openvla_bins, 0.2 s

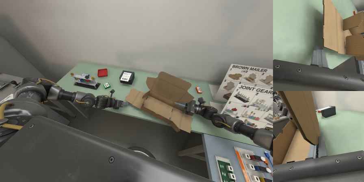R 299 90 685, -89 -26 38, 45 -68 58, 3. L -78 102 740, 74 14 66, 66 4 -75, 0. Base. Camera 662, 0 -63 -78

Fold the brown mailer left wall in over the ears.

127 128 132 117 130 126 0 132 120 132 119 128 128 0 128 128 128
